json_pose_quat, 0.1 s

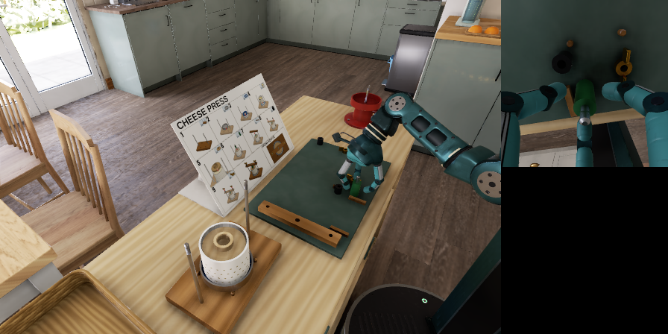R 290 -225 55, 0 1 -100, -95 -30 0, 46, tips 0 -31 153, 27 16 152, -27 16 153. Base. Camera 542 436 626, 7 -79 -61, -100 -7 -3
{"arm": {"position": [0.290, -0.225, 0.055], "rotation": [0.002, -0.807, 0.591, 0.002], "gripper": 0.046, "thumb": [0.000, -0.031, 0.153], "index": [0.027, 0.016, 0.152], "middle": [-0.027, 0.016, 0.153]}, "base": [0.000, 0.000, 0.000]}

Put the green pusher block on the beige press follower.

{"arm": {"gripper": 0.038, "thumb": [0.000, -0.025, 0.153], "index": [0.022, 0.013, 0.153], "middle": [-0.022, 0.013, 0.153]}}
